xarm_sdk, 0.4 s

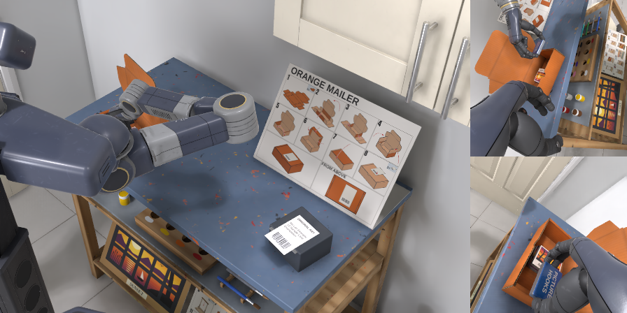R 422 -81 895, 5 -5 -100, 64 77 -1, 55, tips 15 11 125, 24 81 125, 6 82 125, -10 43 56, -22 42 51. L 350 211 916, 24 0 -97, -30 95 -8, 40, tips 15 -20 124, 23 -74 125, 6 -75 125, -10 -40 66, -21 -39 60. Base. Camera -778 -728 2039, 71 19 -68, 26 -96 0
right.set_servo_cartesian([421.7, -80.9, 894.9, -179.6, 3.8, 140.5])
right.set_gripper_position(489)
right.move_thumb(15.1, 11.3, 124.6)
right.move_index(23.7, 81.4, 125.1)
right.move_middle(6.2, 81.6, 124.9)
right.move_ring(-10.1, 43.3, 55.6)
right.move_little(-22.0, 42.2, 50.5)
left.set_servo_cartesian([349.6, 210.7, 916.4, -175.4, 13.4, -161.2])
left.set_gripper_position(352)
left.move_thumb(15.1, -19.6, 123.8)
left.move_index(23.3, -74.0, 125.0)
left.move_middle(6.1, -74.5, 124.8)
left.move_ring(-9.9, -39.9, 66.2)
left.move_little(-21.4, -38.9, 59.6)
base.move(0.0, 0.0, 0.0)

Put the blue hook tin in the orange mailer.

right.set_servo_cartesian([489.3, -36.3, 872.8, -179.9, 3.9, 140.4])
right.set_gripper_position(357)
right.move_thumb(16.0, 26.4, 122.9)
right.move_index(23.3, 73.8, 124.5)
right.move_middle(6.6, 74.1, 123.2)
right.move_ring(-10.3, 43.5, 55.5)
right.move_little(-21.6, 42.2, 50.5)
left.set_servo_cartesian([349.4, 211.1, 916.5, -175.4, 13.4, -161.2])
left.set_gripper_position(350)
left.move_thumb(15.1, -19.3, 123.8)
left.move_index(23.9, -73.3, 125.6)
left.move_middle(6.1, -74.6, 124.7)
left.move_ring(-10.0, -40.0, 66.6)
left.move_little(-21.2, -39.0, 59.9)
base.move(0.1, 0.0, 0.0)
